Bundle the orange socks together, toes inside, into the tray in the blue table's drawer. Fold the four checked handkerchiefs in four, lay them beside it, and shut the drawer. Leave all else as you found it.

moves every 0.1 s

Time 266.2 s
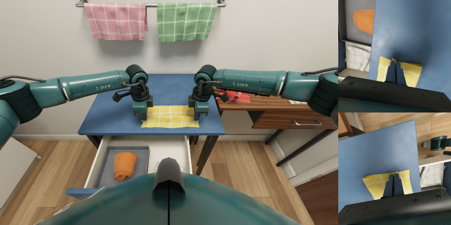C548 R533621349500600500500500400002e591547306 L475622349500600500500500600002e416553306 E500548

R500501500 L500501500
hold
R500502500 L500502500
hold
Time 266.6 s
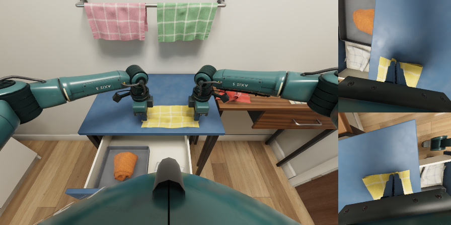C548 R533621349500600500500500400002e591548306 L475622349500600499500501600002e416554306 E500548

R500502500 L500502500
hold
hold
hold
R500500498500500500532 L500500498501500500532
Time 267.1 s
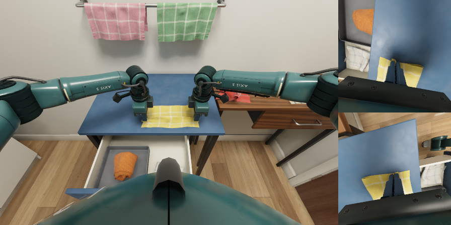C548 R533622349500600500500500400002e591548306 L475622349500600500500500600002e416554306 E500548

R500500496 L500500496
R500500493 L500500493
R500500492 L500500492
R500500493 L499500492
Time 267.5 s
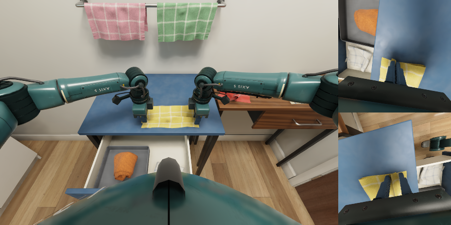C548 R533622347500600500500500400029e592548305 L475622347500600500500500600002e414554305 E500548

R500500495 L500500494
R500500497
hold
hold
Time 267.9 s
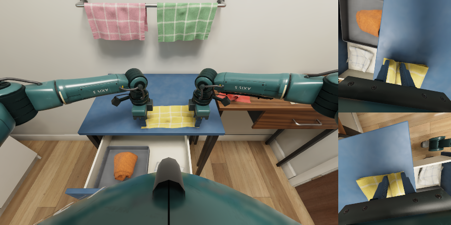C548 R533622345500600500500500400034e593548305 L475622345499600500500500600034e413554305 E500548

hold
L500500500
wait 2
R500497499 L500497500
R500493499 L500493499
R500488499 L500489499
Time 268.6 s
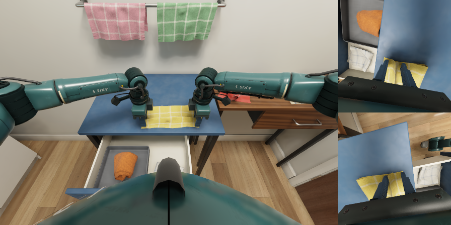C548 R533621345500600500500500400034e593547305 L475621345500600500500500600034e413553305 E500548

R501486499 L500486499
R505484499 L499484499500499500500
R510483499 L499484499499497500500
R513484499 L499486500499496499500
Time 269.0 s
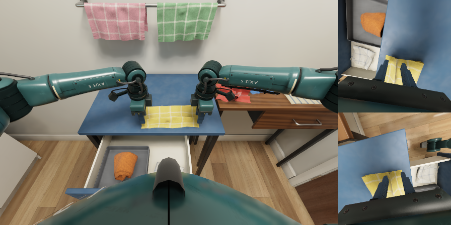C548 R535614345500600500500500400034e596544304 L475615345500600500498500600034e412551305 E500548

R515488500 L500489500500495499500
R513492500 L499493500500496500500
R510495500 L500496500500497500500
L500498500
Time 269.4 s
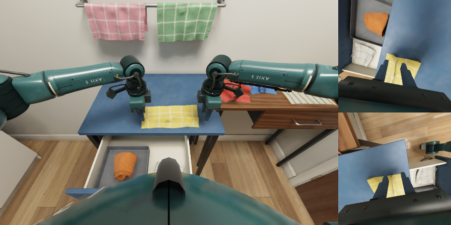C548 R540610345500600500500500400034e600542302 L474612345500600500492500600034e411549305 E500548

L500499500500499500500
hold
R500500500
R500500500
R498500501 L501500501
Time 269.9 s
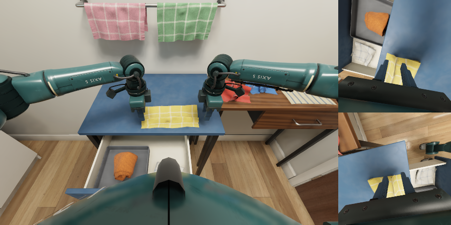C548 R541610345500600500500500400034e600542302 L474611345500600500491500600034e411549305 E500548

R495500503 L502500502500501500500
R491501505 L503501503
R489502507 L503501503500502500500
R486503508500500501500 L504503504500502500500
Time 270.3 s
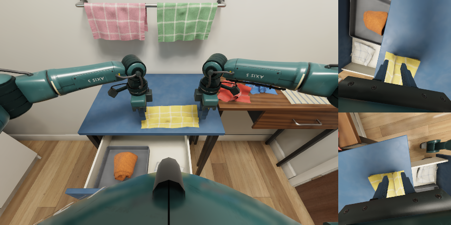C548 R537610347500600500500500400034e597542304 L476612346500600500494500600034e413549305 E500548

R485505509 L504504505500502500500
R486506508 L504505505500502500500
R487507508500500500500 L504506505
R489508507 L504507504500501500500
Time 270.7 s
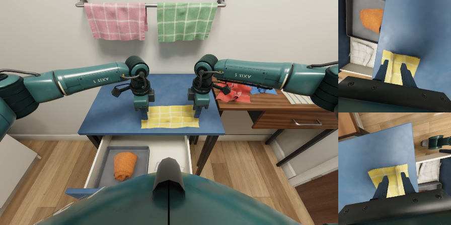C548 R531613350499600500500500400034e591544306 L477614348500600500496500600034e415550306 E500548

R491509506 L503508504
R492511505 L503510503
R494512504 L503512503
R495513503 L503513503
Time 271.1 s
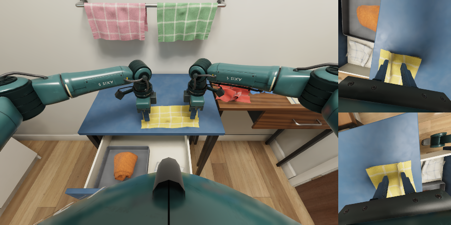C548 R528618352500600500500500400034e587547308 L479618349500600500496500600034e418552307 E500548

R497512502 L502512503
R498510501 L501510502
R498507501 L501507501
hold
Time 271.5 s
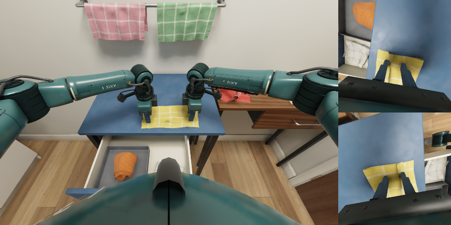C548 R527622353500600500500500400034e585549308 L479622350500600500496500600034e419554307 E500548

R500501500
hold
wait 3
L500501500
R500501500 L500502500
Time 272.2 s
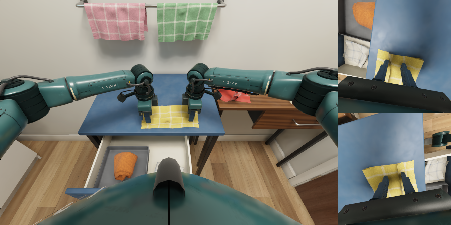C548 R527622353500600500500500400034e585549308 L479622350500600500496500600034e419554307 E500548

R500502500
R500502500 L500502500
R500502500 L500502500
R500502500 L500503500
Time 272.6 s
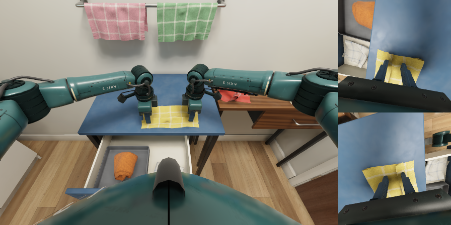C548 R527622353500600500500500400034e585549308 L479623350500600500496500600034e419555307 E500548

R500502500
R500502500
hold
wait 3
R500502498500500500527 L500502499500501500522
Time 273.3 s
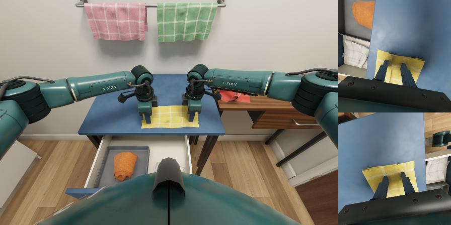C548 R527622353500600500500500400034e585549309 L479623350500600500496500600034e419555307 E500548

R500502496 L500502497
R500502494 L499501495
R500502493 L499501494
R500502493 L500501495
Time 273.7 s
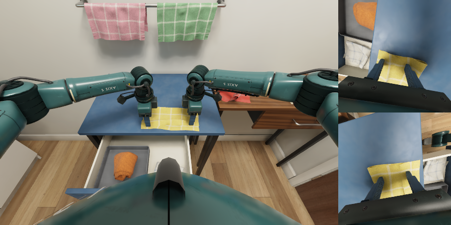C548 R527622351500600500500500400061e586549308 L479623349500600500497500600056e418555307 E500548

R500502494 L500501496
hold
hold
hold
R501498500 L500498500
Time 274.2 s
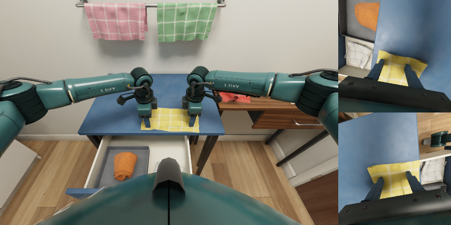C548 R527622350500600500500500400061e586549308 L479623347500600500497500600056e418555307 E500548

R502493500 L500494500
R502487500 L500489500
R503482500 L500486500500499500500
R505482500 L501486501500498500500
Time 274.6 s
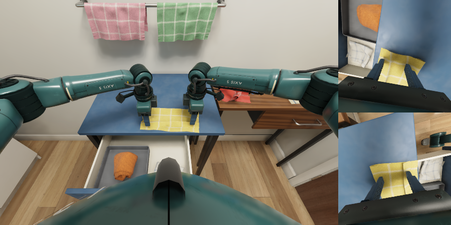C548 R528618349500600500500500400061e588547308 L479619347500600500497500600056e417553307 E500548

R508484500 L502489501500496500500
R513486501 L505491501500493500500
R516487501 L506492501500489500500
R519489501501499500500 L507493502500486500500
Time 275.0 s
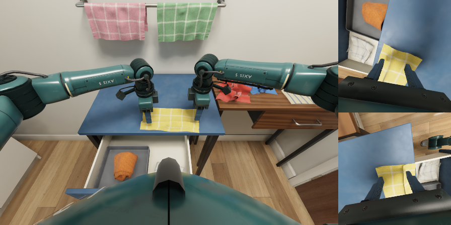C548 R532612350500600500500500400061e592544306 L481615348500600500487500599056e418551307 E500548

R520490501 L509494502500484500500
R521491501501499499500 L510494502500483500500
R522492501501499499500 L511495502500481500500
R521492501 L511496503500480500500
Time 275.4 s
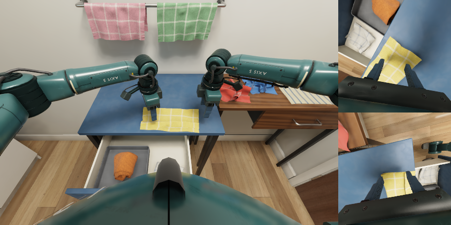C548 R541608350500600502502502400061e599542303 L484613349500600500463500593056e422551309 E500548

R520493501501499500500 L511497503500481501500
R517494501501499500500 L510498502500482501500
R515494501501499500500 L510499502500482500500
R512494501501499500500 L509500502501484500500
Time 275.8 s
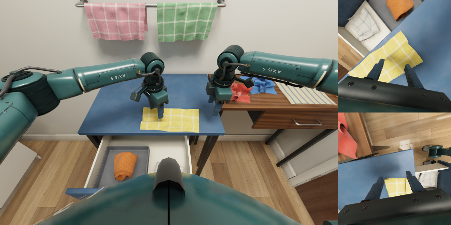C548 R549605350500600503503503400061e604540299 L489612350500600500439500579056e426551310 E500548

R511494500 L508501502501485500500
R509495500501499500500 L508501501500485500500
R509495500 L508501501500485499500
R508495501501499500500 L508501501500485500500
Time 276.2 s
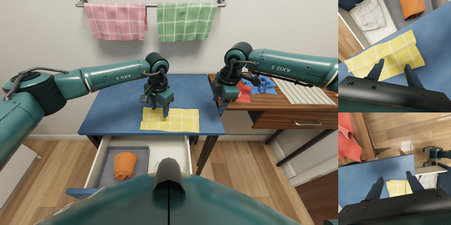C548 R553602350500600504504504400061e607539297 L492612350500600500423500564056e429552310 E500548

R508495501 L508502502500485500500
R508495501 L509503502500486500500
R508495500501500500500 L508503502500486500500
R507496500501499499500 L508504501500485500500
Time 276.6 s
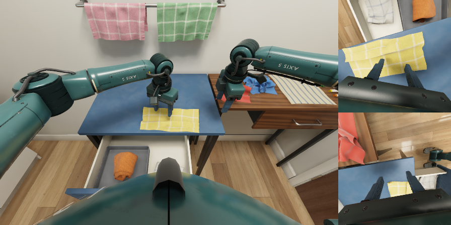C548 R556600351500600505505505400061e609538295 L496613351500600500411500546056e433552311 E500548

R506496500501499499500 L508504501500485500500
R506497500501499500500 L508506502500485500500
R505497500 L508506502500485500500
R504498500501500500500 L508507501500485500500
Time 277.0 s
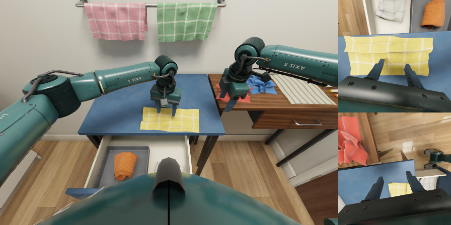C548 R559599351500600507506507400061e611538294 L499615352499600500403500525056e437554311 E500548

R503498501 L508507501501486500500
R502498500501499500500 L508507501501487500500
R502499500 L506506501500489500500
L504505500500492500500
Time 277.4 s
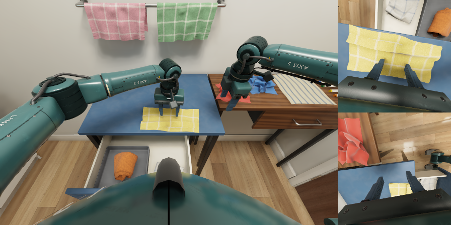C548 R560598351500600508507508401061e612538293 L502618352499600500400499506056e440556311 E500548

L503504500500495500500
R500500500 L502502500500497500500
hold
hold
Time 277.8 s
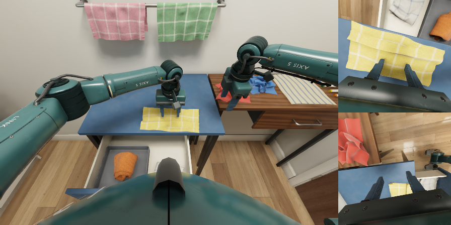C548 R560598351500600508507508401061e612538293 L503619352500600500400500501056e441556311 E500548

hold
L499501500500501500500
L500503500500502500500
L500506499500504499500
L500507499500504499500
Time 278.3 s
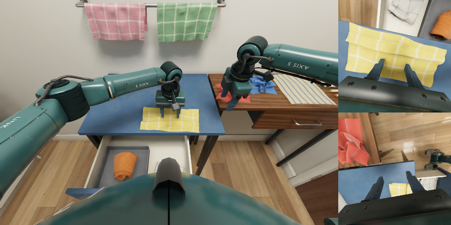C548 R560598351500600508507508401061e612538293 L503621352500600500400500505056e441557311 E500548

L499507499500503500500
L500505499500502500500
hold
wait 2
L500501500
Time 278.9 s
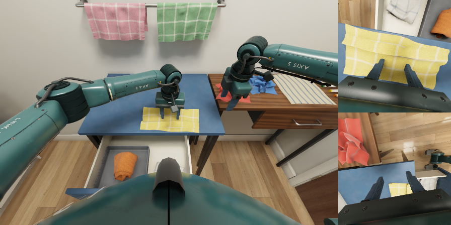C548 R560598351500600508507508401061e612538293 L503622352500600500400500507056e441558311 E500548

L500503500
L500505500
L500505500
L500506500
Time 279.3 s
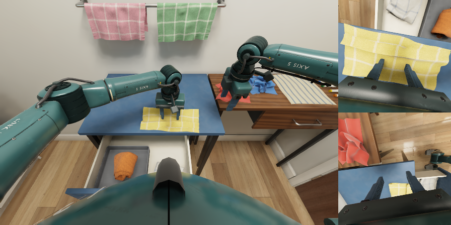C548 R560598351500600508507508401061e612538293 L503623352500600500400500507056e441558311 E500548

hold
L500506500
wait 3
L500506500500500500490
L500505500
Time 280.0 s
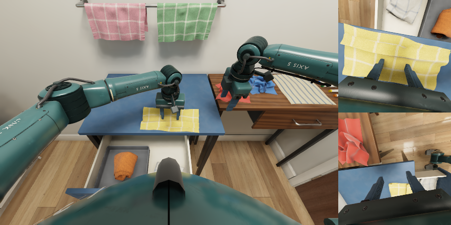C548 R560598351500600508507508401061e612538293 L503623352500600500400500507056e441558311 E500548

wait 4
L499506500
hold
hold
hold
L499505500500500500490
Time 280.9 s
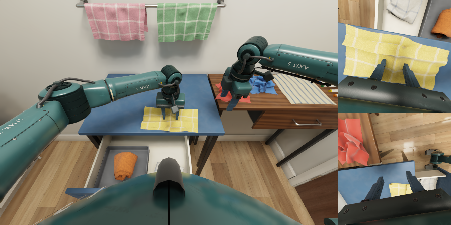C548 R560598351500600508507508401061e612538293 L503623352500600500400500507047e441558311 E500548

L499505500500500500490
L499506500499500500490
hold
hold
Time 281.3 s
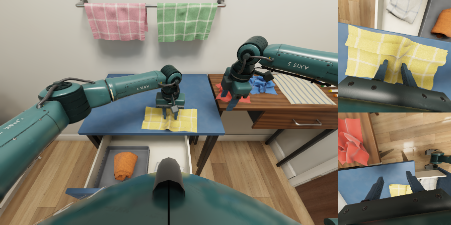C548 R560598351500600508507508401061e612538293 L503623352500600500400500507036e442558311 E500548

L500505499
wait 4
L499505500500500500490
L499505500500500500490
L500505499500500500490
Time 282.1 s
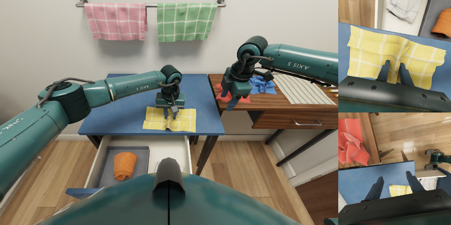C548 R560598351500600508507508401061e612538293 L503623352500600500400500507027e441558311 E500548

L500505499500500500490
L499505499499500500490
L499505500499500500491
L499506500500500500492
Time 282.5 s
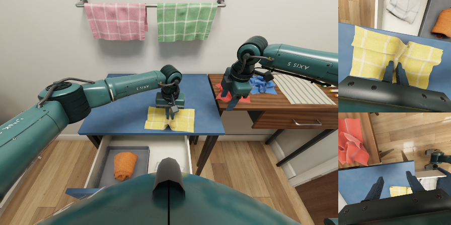C548 R560598351500600508507508401061e612538293 L503623352500600500400500507010e441558311 E500548

L500505499500500500495
L500505499500500500495
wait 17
L500506499
hold
L500505499
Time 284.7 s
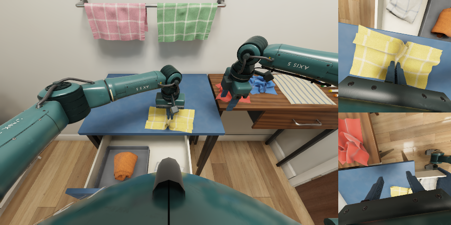C548 R560598351500600508507508401061e612538293 L503623352500600501400500507003e441558311 E500548

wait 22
L500506499
hold
L500505499
hold
hold
hold
hold
L500500500
L500499499
L500494499499500500500
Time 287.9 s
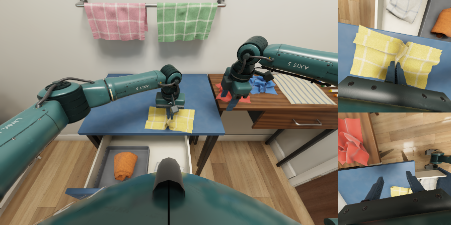C548 R560598351500600508507508401061e612538293 L503623352500600500400500507003e441558311 E500548

L500487500
L500480501
L500478500500499500500
L500478499
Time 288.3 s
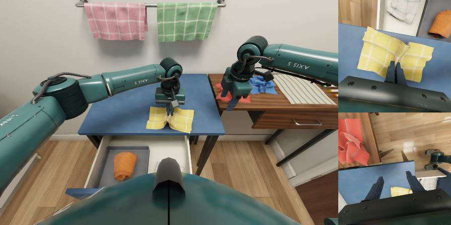C548 R560598351500600508507508401061e612538293 L503616352500600500400500507003e440555311 E500548

L500478500500499500500
L500478500499499500500
L500478500
L500478500500498500500
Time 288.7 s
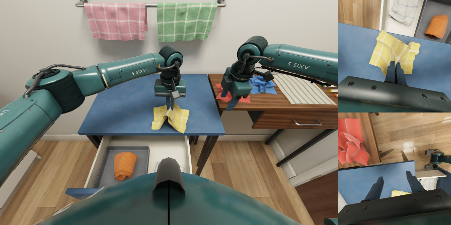C548 R560598351500600508507508401061e612538293 L503606352500600499400500505003e440550312 E500548

L500478499
L500477499500498500500
L500478499500498500500
L500480500500498500500
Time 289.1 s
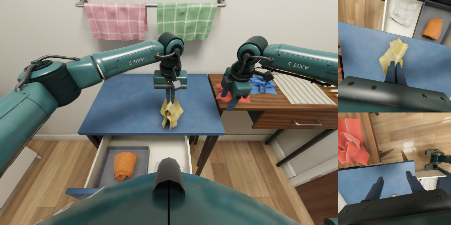C548 R560598351500600508507508401061e612538293 L503597351500600499400500502003e439546313 E500548

L499484500
L500488500500499500500
L500492499
hold
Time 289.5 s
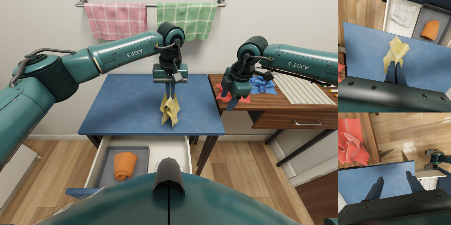C548 R560598351500600508507508401061e612538293 L503592351500600500400500501003e439543313 E500548

L500499500
hold
hold
hold
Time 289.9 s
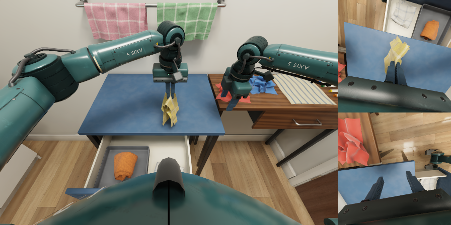C548 R560598351500600508507508401061e612538293 L503591351500600499400500501003e439543313 E500548

hold
hold
hold
hold
